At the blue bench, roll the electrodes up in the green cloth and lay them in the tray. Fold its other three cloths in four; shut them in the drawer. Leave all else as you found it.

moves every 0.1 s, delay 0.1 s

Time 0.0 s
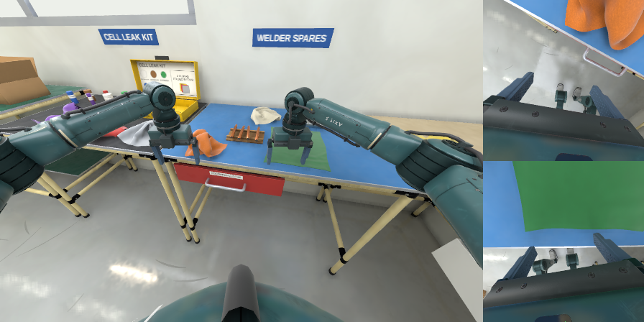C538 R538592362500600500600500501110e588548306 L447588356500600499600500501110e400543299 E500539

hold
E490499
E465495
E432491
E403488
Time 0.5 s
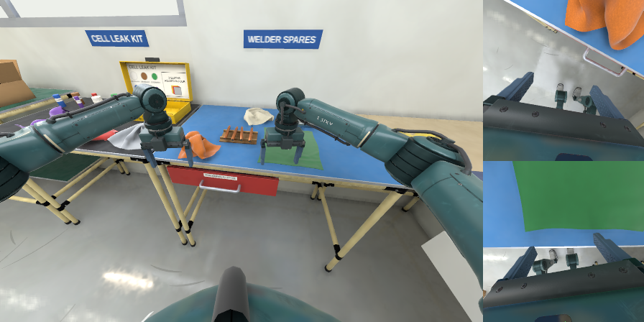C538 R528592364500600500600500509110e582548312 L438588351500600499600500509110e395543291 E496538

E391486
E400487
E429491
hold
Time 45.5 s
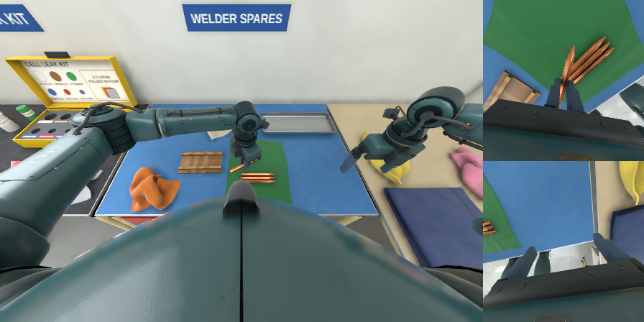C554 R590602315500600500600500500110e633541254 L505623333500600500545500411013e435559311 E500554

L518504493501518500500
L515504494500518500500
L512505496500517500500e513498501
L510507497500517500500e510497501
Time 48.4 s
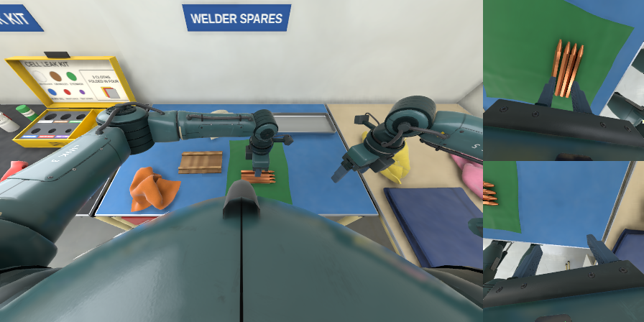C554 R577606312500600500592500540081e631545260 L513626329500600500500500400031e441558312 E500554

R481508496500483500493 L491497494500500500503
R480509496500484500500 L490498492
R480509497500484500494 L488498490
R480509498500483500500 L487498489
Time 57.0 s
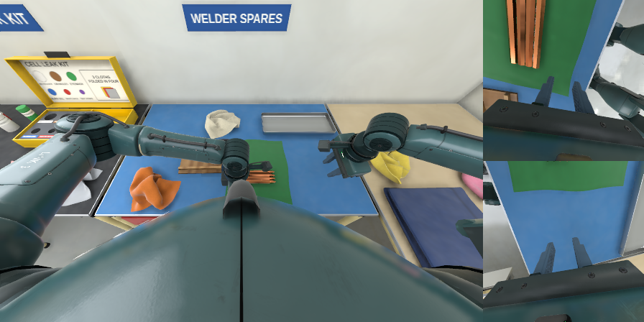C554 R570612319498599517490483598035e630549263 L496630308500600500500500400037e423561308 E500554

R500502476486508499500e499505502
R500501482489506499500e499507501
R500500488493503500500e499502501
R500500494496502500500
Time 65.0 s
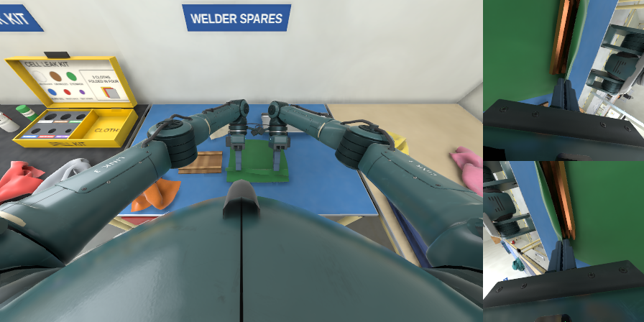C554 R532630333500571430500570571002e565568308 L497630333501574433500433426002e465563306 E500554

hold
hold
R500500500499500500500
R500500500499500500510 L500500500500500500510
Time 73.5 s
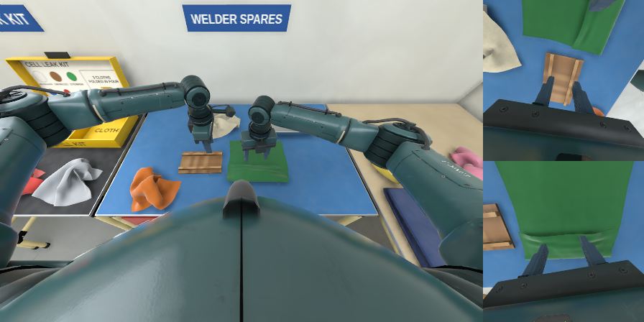C554 R514623342500600501598500520062e580564306 L471612346500600504501504400036e407547305 E500554

R511484505500484500495 L508495501499500501500
R513486505499484500500 L508495501
R514487506500483500495 L508496500
R514488505500484500500 L507496500
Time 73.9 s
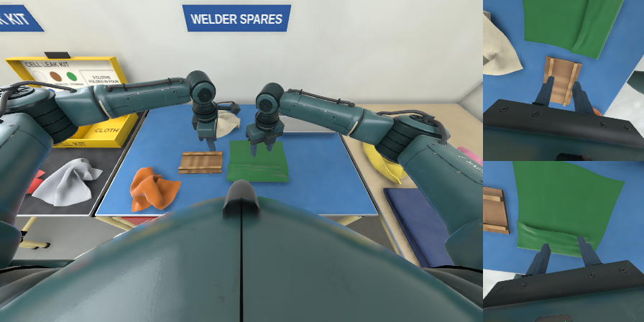C554 R518616344500600500590500543053e584560307 L475610346500600503501503400036e410546307 E500554

R514489505500484499496 L508495501499500500500
R514490505500484500500 L509495501
R513491504500484500495 L508495501
R511490504500484500500 L508495501
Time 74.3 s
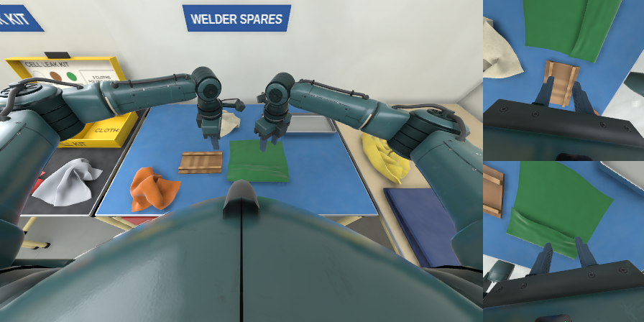C554 R524611346500600500577500564044e589556306 L478608346499600502501502400036e413546308 E500554

R509490504500483500500 L508495501500500500497
R508492503500483500500 L508495501499500500500
R507493503500484500497 L508495500
R506492503500484500500 L508496500
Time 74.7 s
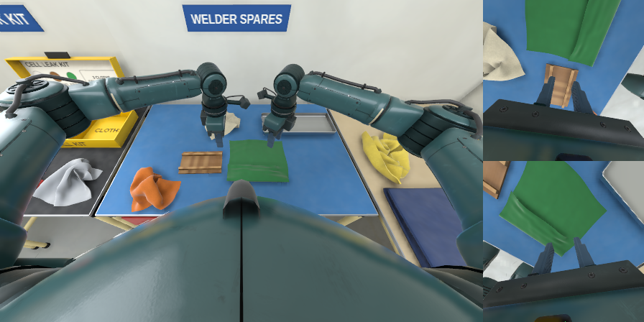C554 R529607347500600500559500581039e591554305 L481605347499600501501501400033e416545310 E500554

R506492503500484500500 L508496500
R506493503500484499500 L508495501499500500500
R505494503500484499497e503492500 L508495501
R504495502500485500500 L507496501
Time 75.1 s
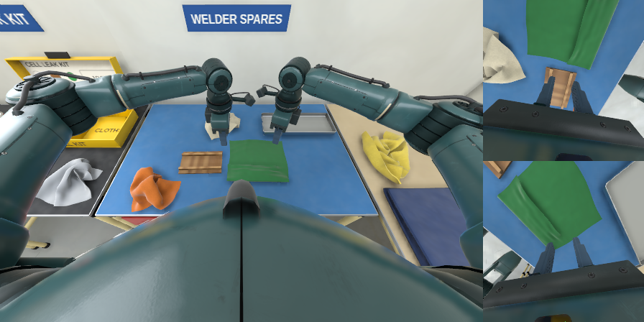C554 R531603349500600500538500592036e593552305 L485603347499600500501500400033e419544311 E500554

R504495502500488500500 L506497500
R503497501500491500500 L505497500e505496502
R502498501501493500500 L503498501e502495501
L501499501
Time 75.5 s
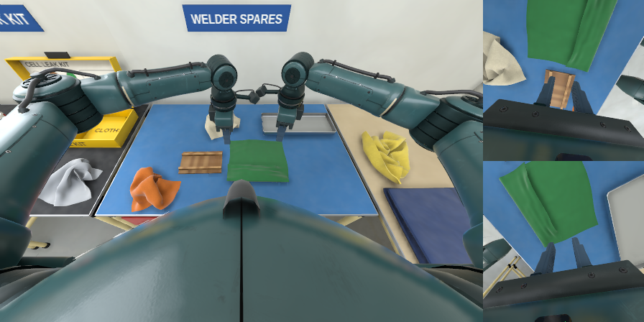C554 R533602350500600500520500598033e593549305 L488602347499600500501500400033e422543312 E500554

R500500500500499500500
hold
hold
R500502500 L500502499
R500509500e500507500 L500509499e500509500
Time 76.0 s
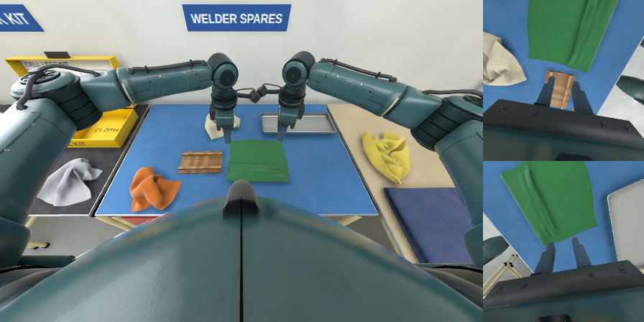C554 R533601350500600500517500599033e594549305 L488601347500600500501500400033e422543312 E500554

R500517500e500516500 L500517500e500517500
R500524501e500522500 L500524501e500523500
R500526501e500524500 L500526501e500524500
R500524500e500523500 L500524500e500524500
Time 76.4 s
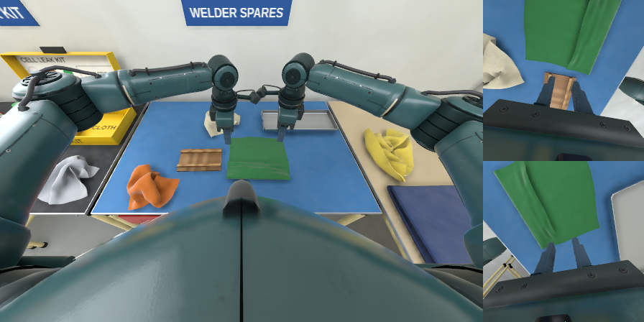C554 R533602350500600500517500599033e594549305 L488602347500600500501500400033e422543312 E500554

R500523499e500523500 L500523500e500523500
R500521500e500522500 L500520500e500521500
R500516500e500519500 L500516500e500518500
Re500511500 Le500510500
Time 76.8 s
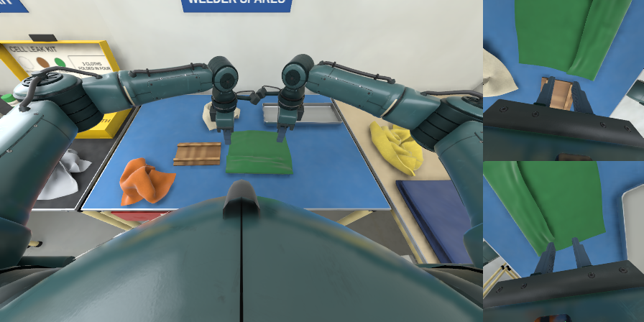C554 R533602350500600500517500599033e594550305 L488603347499600500501500400033e422544312 E500554

hold
R500500500
hold
hold
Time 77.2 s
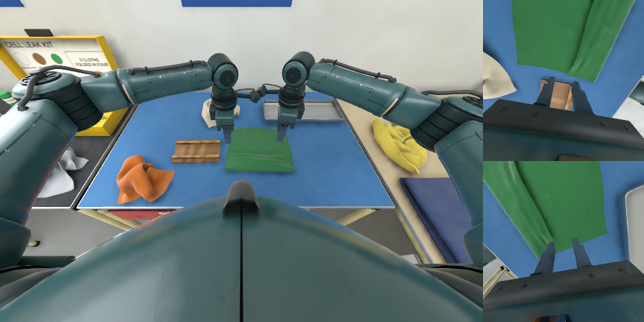C554 R533601350500600500517500599033e594549305 L488602347500600500501500400033e422543312 E500554

R500501508500498500500 L504502508
R499503516500496500500 L509503517
R499507525500493500500 L514506526
R499510529500491500500 L516509532
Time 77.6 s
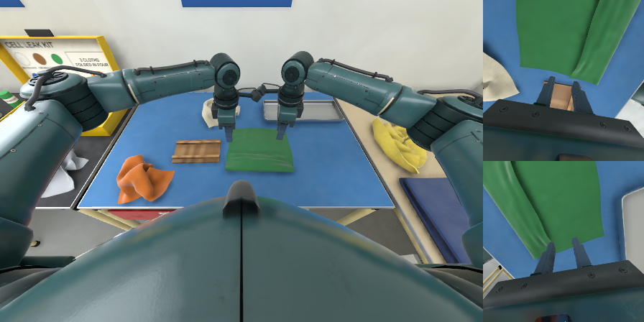C554 R533602353500600500514500599033e592550306 L490602351499600500501500400033e426543313 E500554

R500513529500491500500 L513512533500500499500
R500516527500492500500 L510515531
R500518522 L507518527
R500519517 L505520522
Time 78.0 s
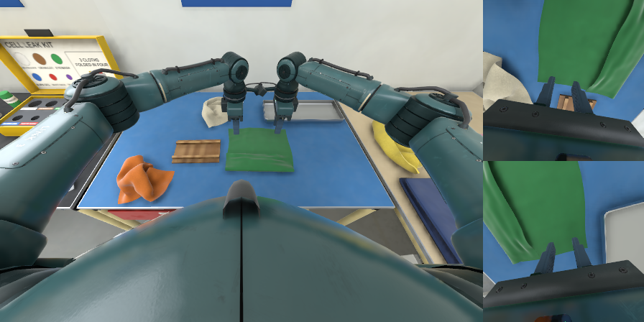C554 R532608365500600499501501600033e583551309 L495607364500600499501499400033e440546314 E500554

R500517511501500500500 L502517516
R500513507 L501513510
R500507504 L500507505
L500503502
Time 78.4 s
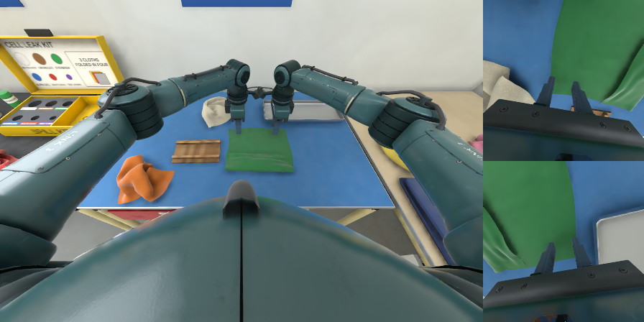C554 R532614370500600499500501600033e577553311 L496614371500600499501499400033e450549313 E500554

hold
hold
R500503500 L501503500
R500506500 L500507500
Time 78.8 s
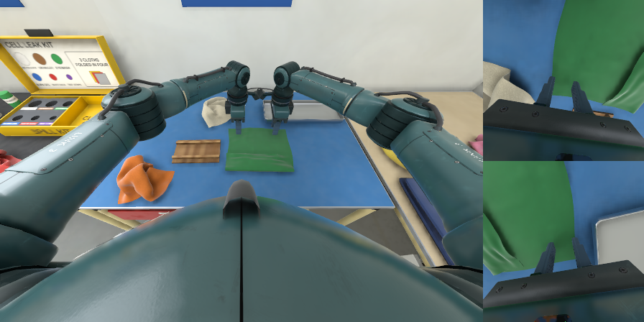C554 R532615371500600500500500600033e577554311 L496615372500600500501500400033e450550313 E500554

R500508500 L500509500
R500508500 L500508500
R500508500 L500507500
R500507500 L500507500
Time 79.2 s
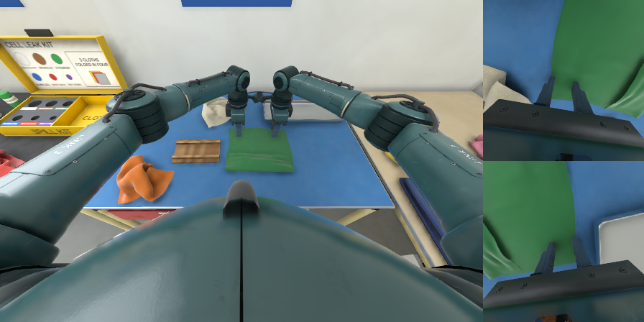C554 R532618371500600500500500600033e577555310 L496619372500600500501500400033e451551313 E500554

R500504500
R500504500
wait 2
R500503500
R500503500500500500490 L500504500499500500491
R500503499500500500490
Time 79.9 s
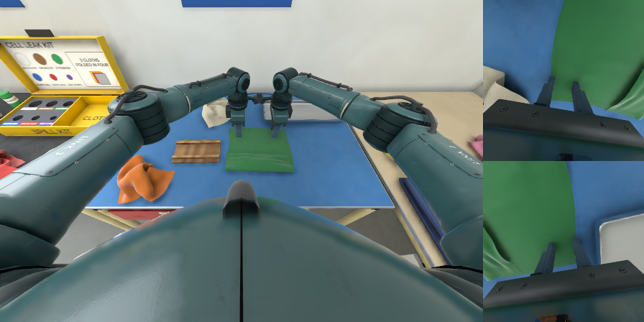C554 R532619371500600500500500600033e576556311 L496619372500600500501500400033e452552313 E500554

R500503498 L500504498499500500490
R500503497499500500497 L500504496
R500503497499500500490 L500504496499500500492
R500503496 L500504496
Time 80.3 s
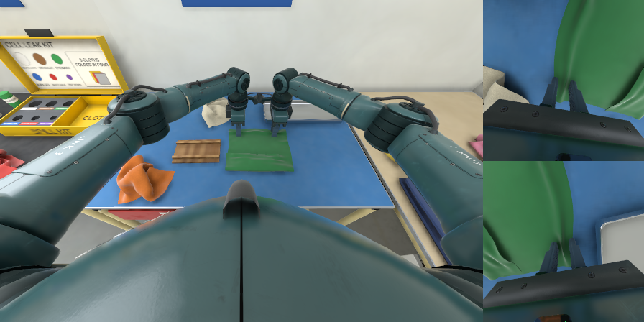C554 R532619371500600500500500600017e577556310 L496619372500600500501500400017e451552313 E500554

R500503497499500500496 L500504496499500500496
R500503496 L500504495
R500503496499500500496 L500504496499500500496
R501503496 L500504495
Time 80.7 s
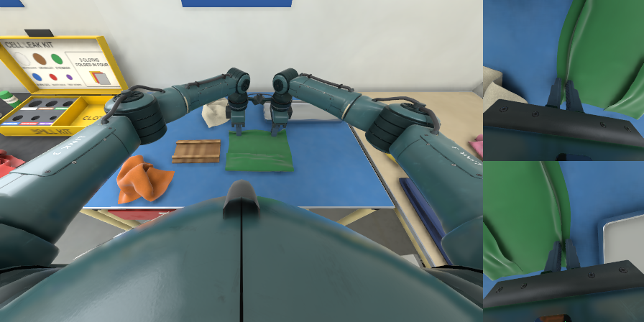C554 R532619370500600500500500600006e578556310 L496619371500600500500500400007e450552313 E500554

R501503497
R501503497500500500495 L500503496499500500495
R501503496 L500503495
hold
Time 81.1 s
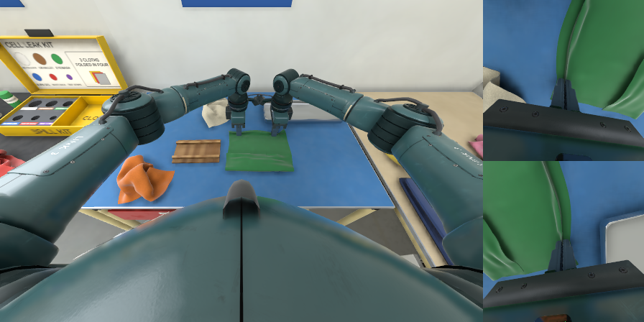C554 R532619369500600501500499600002e579556310 L497619370500600500500500400002e449552313 E500554

hold
hold
R501496497e502495502 L499497497
R501489495 L499490496e494492503
R500479494 L500480494500500500500
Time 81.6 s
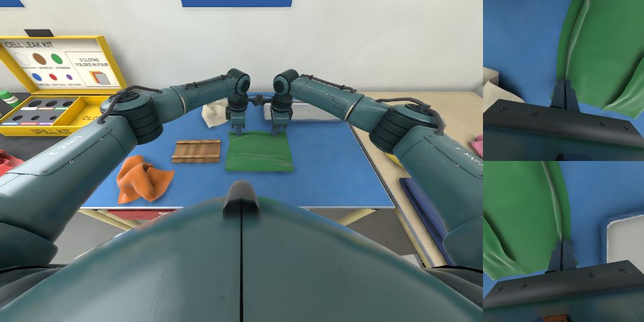C554 R532618368500600501500499600002e580555309 L496619369500600500500500400002e447552313 E500554

R500473491501500500500 L500473492501500500500
R500472487502500500500 L499471488502500500500
R500472485502500500500 L499472485503500500500
R500475482502500500500 L500475482503500500500
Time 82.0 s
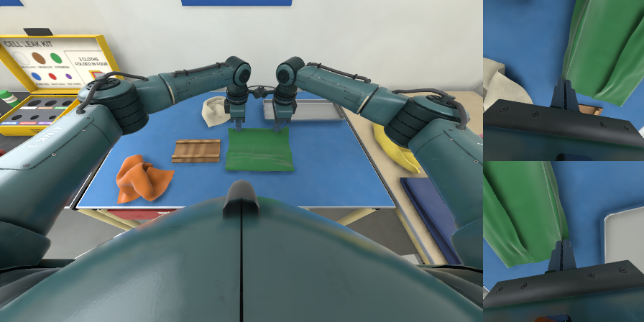C554 R532606363500600503500497600002e587550308 L496607364500600502500502400002e438545314 E500554

R500478481503500500500 L500478480502500500500
R500481479503500500500 L500480478502500500500
R500482476503500500500e516490493 L500481476503500500500e484487500
R500483474503500500500 L500483475503500500500
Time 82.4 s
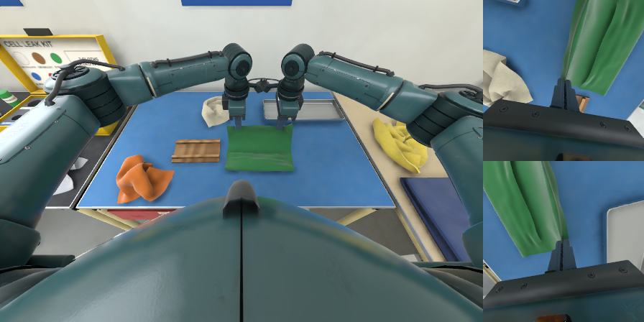C554 R532597355500600508500492600002e594546305 L496597356501600507500507400002e431540314 E500554

R500485473503500500500 L500485473503500500500
R500489472503500500500 L500489472503500500500
R499493472503500500500 L500493471503500500500
R500499471504500500500 L500498471504500500500
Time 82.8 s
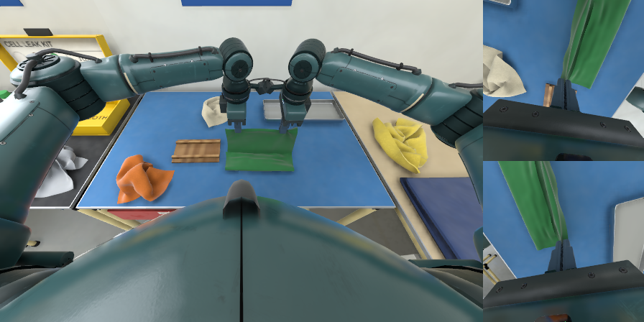C554 R532592344500599512500488599002e599545303 L496592345501599512500512401002e426537313 E500554

R500504471504500500500 L500503471504500500500
R500508471504500500500 L500507471504500500500
R499510471503500500500 L500510471504500501500
R500512473504500500500 L500512473504500500500e497503499
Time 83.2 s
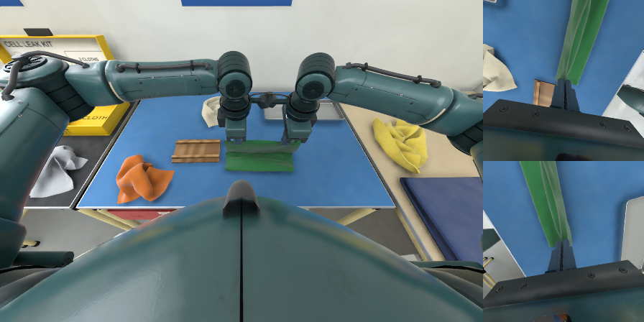C554 R532593332500598519500481598002e604546299 L497592333501598518501518402002e422538312 E500554

R500514475504500500500 L500514475504500500500e500502500
R500517478504500500500e503508495 L500518478504500500500e501506499
R500522480504500499500 L500522479503500500500
R500523483504500500500 L500523482503500500500
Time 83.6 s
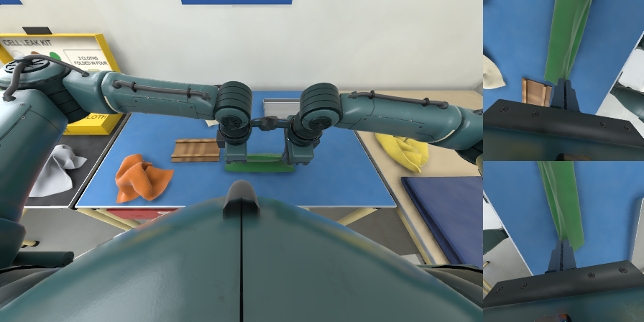C554 R532599320500597525500475597002e607550295 L497600321500597525501525403002e422541312 E500554

R500526483503500500500 L500526484504500500500
R500524487503500500500 L500524487503500500500
R499522490 L500521489502500500500
R500517494501500500500 L500517493
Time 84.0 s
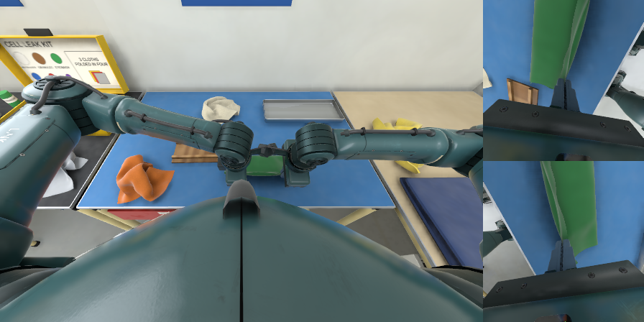C554 R532610314500595530500470595002e608557293 L496610315500596529501529404002e424547312 E500554

R500512496 L500512496
R500506498 L500506498
hold
hold
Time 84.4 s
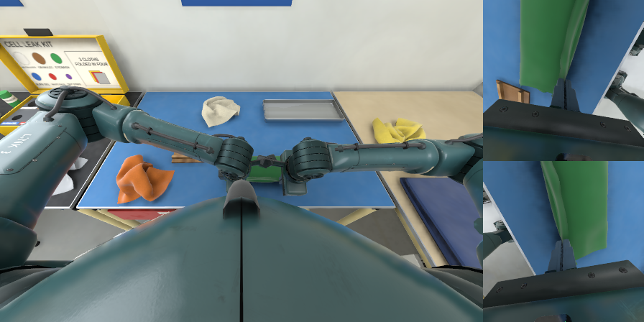C554 R532614312500595530500470595002e608558292 L497614313500595530501530405002e424549311 E500554

L500500500501500500500
L500500500500500500500
R501502500497500500500 L500502500496500500500
R500504499493500500500 L500504500493500500500
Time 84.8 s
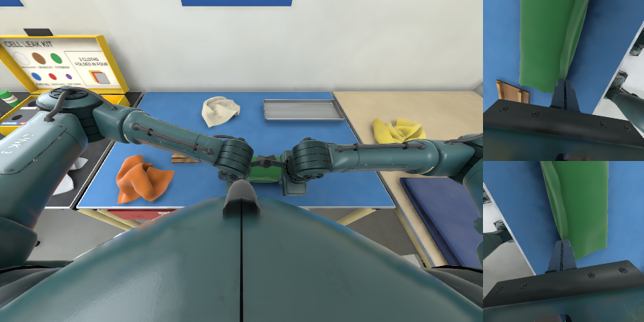C554 R532614312500595530500470595002e608558292 L497614313500595530501530405002e424549311 E500554

R500505499491500500500 L500505500491500500500
R500504499491500500512 L500504499491500500512
R500502500 L500502500
R500500502498500500521 L500500501498500500522
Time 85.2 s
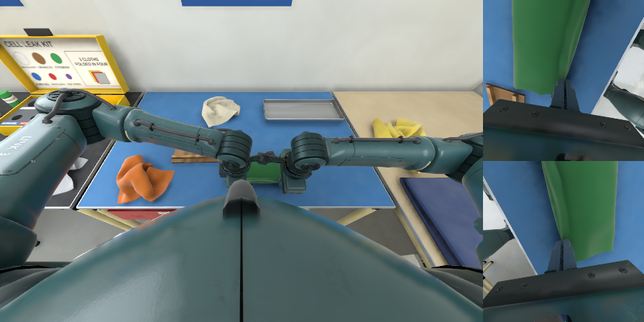C554 R532616312500598519500481598007e607558293 L497616313500598518501518402006e423550311 E500554

R500499502 L500499502
R500498502 L500499502
R500499502 L500499502
hold
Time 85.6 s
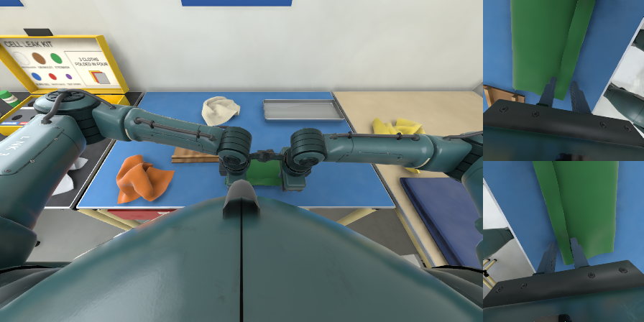C554 R532616312500599517500483599028e607558293 L497616313500599517501517401028e423550311 E500554

L500500500
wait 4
L500500499
hold
hold
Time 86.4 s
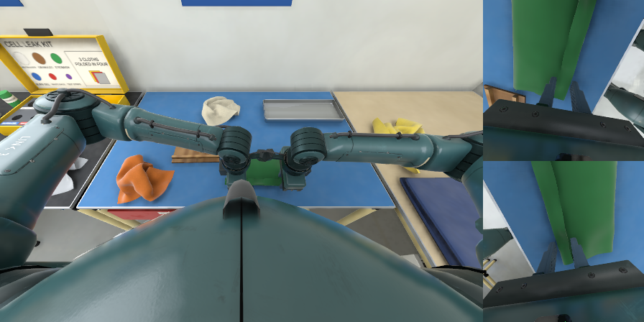C554 R532616313500599517500483599028e607558293 L497616313500599517501517401028e423550311 E500554

hold
R500495500500500500503 L499490500499500500500
R500489500499500500509 L498480499498500500503
R499484500498500500500 L494474499497497500500
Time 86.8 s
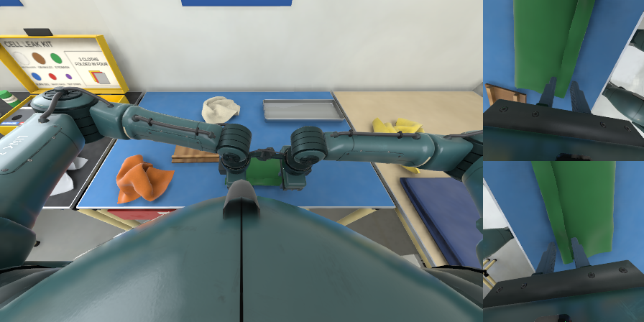C554 R532615313500599517500483599035e607557293 L496613313500599516501516401028e422550311 E500554

R499482501498500500508 L489474500496494500505
R499484503497500500500 L480477502495491499500e480485495
R498488505496500500511e498492505 L471482504496489499500
R495490509495500500500e493492508 L462485506496487499500
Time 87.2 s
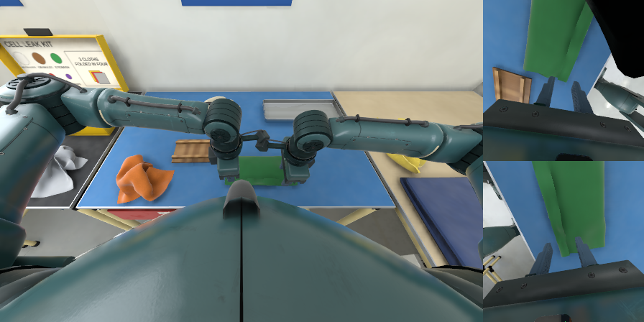C554 R532607314500599513500487599049e607554295 L490603313500599510511510401034e417544310 E500554

R492491513494500500512e490493510 L456487506496487500504
R490494516493500500500 L452488506496487500500
R489496517493500500507 L451489506496488499500
R489497516495500500500 L451490504496488499500
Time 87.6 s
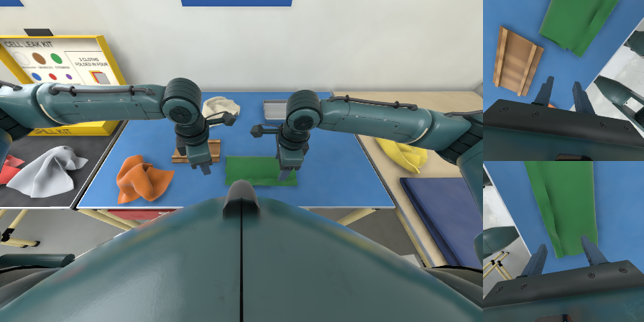C554 R529605319500600504500496600070e603552299 L471597316500600504530504405038e400540302 E500554

R489499514 L453491503496487500506
R488501513499500500500 L456491501497486500500
R486502512500500500504 L458491500499486500503
R485503511 L458492500500485500500
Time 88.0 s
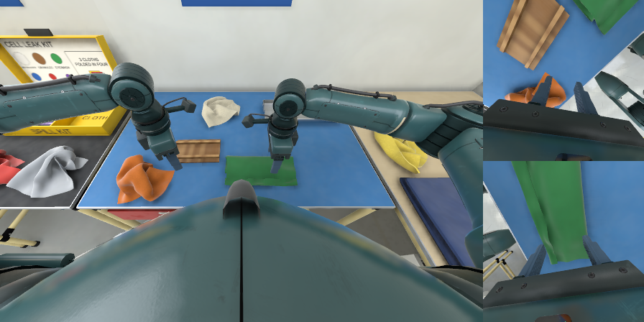C554 R523604325500600500500500600075e596552303 L451593317501600500548499412047e384538288 E500554

R485505510 L459493500499485501500
R486506509 L463494501499486501500
R487506508 L467495501500488500504
R489505505 L475496500500491500500
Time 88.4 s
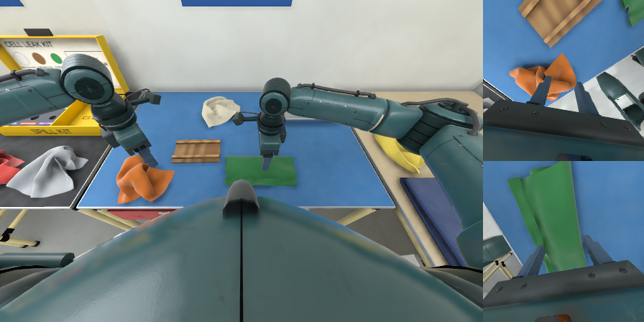C554 R517606329500600500500500600076e590553306 L434590317500600499565499424050e375537274 E500554

R492504503500500501503 L483497500500494501500
R496502502 L491499501500497501500
R499501501500500500500
R500500500 L500500500
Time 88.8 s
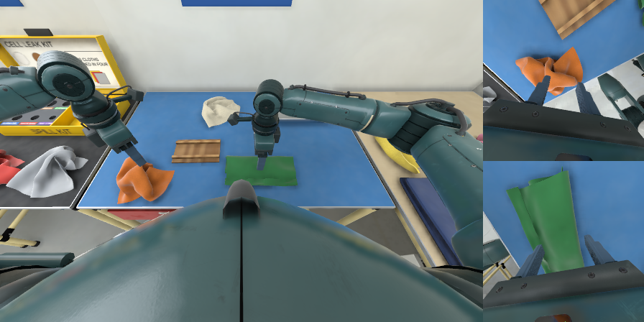C554 R514608331500600500500500600079e586554307 L428589317500600499571499430051e371537268 E500554

hold
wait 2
R500503500
R500506500
R500510500
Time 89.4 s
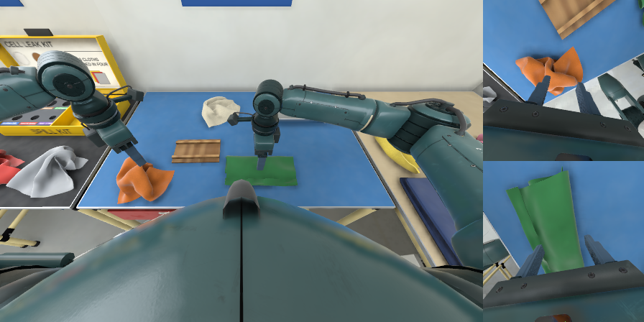C554 R514608331500600500500500600079e586554307 L428589317500600499571500430051e372537268 E500554

R500512500
R500514500
R500514500
R500512500
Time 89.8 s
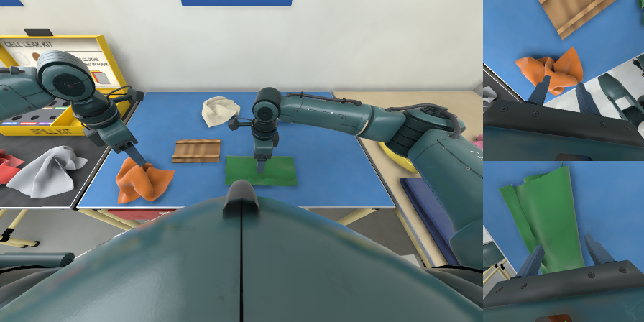C554 R514614331500600500500500600079e586557307 L428589317500600499571500429051e371537268 E500554

R500510500
R500508500
R500506500
hold
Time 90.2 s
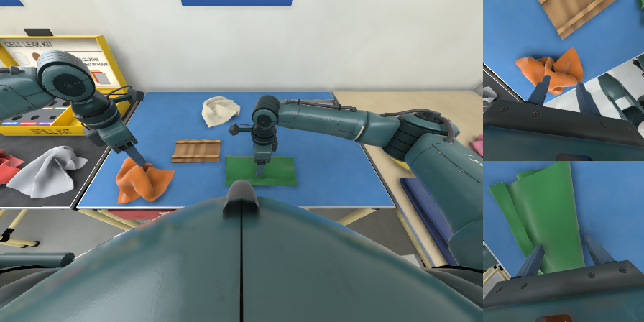C554 R514618331500600500500500600079e586559306 L428589317500600499571500429051e371537268 E500554

R500501500
R500500500500500500491
hold
hold
